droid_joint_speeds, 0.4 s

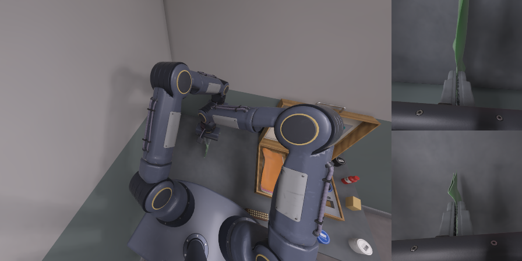R joints -39 56 13 86 -31 60 63, 385 133 171, 1 -4 -100, -9 99 -5, 3. L joints -12 46 -8 79 -14 57 20, 559 150 171, 1 -5 -100, -9 99 -5, 2. Torso joints 571. Base. Head 26 54. Camera 39 33 775, 52 25 -81, 44 -90 0

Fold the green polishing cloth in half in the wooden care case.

[0.21, -0.42, -0.09, 0.57, -0.08, -0.11, -0.14, 0.95, -0.30, 0.10, 0.07, -0.02, 0.09, -0.05, 0.34, 1.00, 0.000, 0.000, 0.000, 0.000, 0.00, 0.00]
